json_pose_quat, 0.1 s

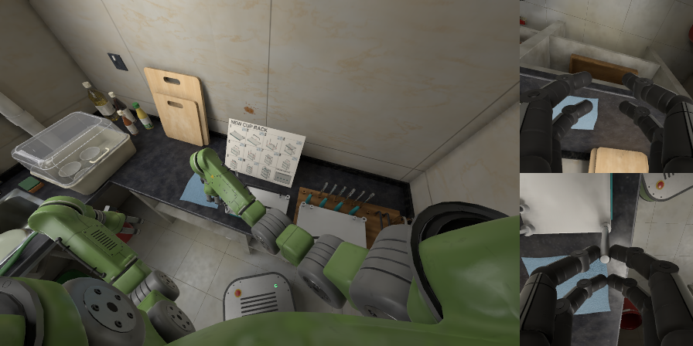R 491 111 162, 0 0 -100, -90 43 0, 8, tips 19 -13 146, 18 11 147, -18 7 145, -18 -7 145. L 397 436 205, 22 -6 -97, 26 96 0, 32, tips 18 24 146, 18 -24 147, -18 -24 147, -18 24 147. Base. Camera 105 -9 858, 57 -9 -81, -16 -99 0
{"right": {"position": [0.491, 0.111, 0.162], "rotation": [0.001, 0.532, -0.847, -0.003], "gripper": 0.008, "thumb": [0.019, -0.013, 0.146], "index": [0.018, 0.011, 0.147], "middle": [-0.018, 0.007, 0.145], "ring": [-0.018, -0.007, 0.145]}, "left": {"position": [0.397, 0.436, 0.205], "rotation": [0.112, 0.132, 0.985, -0.016], "gripper": 0.032, "thumb": [0.018, 0.024, 0.146], "index": [0.018, -0.024, 0.147], "middle": [-0.018, -0.024, 0.147], "ring": [-0.018, 0.024, 0.147]}, "base": [0.000, 0.000, 0.000]}

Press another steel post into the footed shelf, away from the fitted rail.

{"right": {"position": [0.491, 0.112, 0.155], "rotation": [0.000, 0.532, -0.847, -0.002], "gripper": 0.000, "thumb": [0.019, -0.009, 0.145], "index": [0.018, 0.005, 0.145], "middle": [-0.018, 0.006, 0.144], "ring": [-0.018, -0.005, 0.144]}, "left": {"thumb": [0.018, 0.024, 0.147]}}
